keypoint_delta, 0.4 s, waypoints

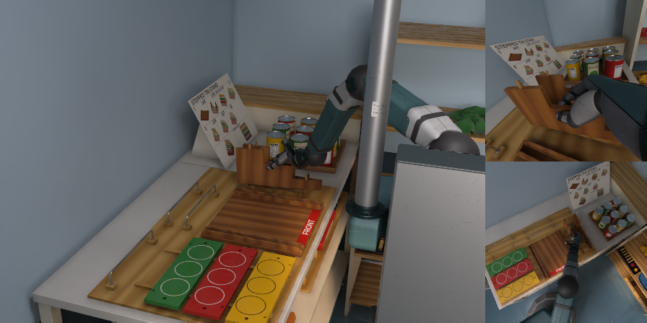R 108 851 1863, -75 61 26, 32 0 95, 7, tips 15 34 124, 22 56 125, 4 56 125. Base. Camera 969, 0 41 91, 100 -1 0

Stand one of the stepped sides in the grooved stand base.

R502486478501500503496500490t502516494i499490496m500494497 B500500500
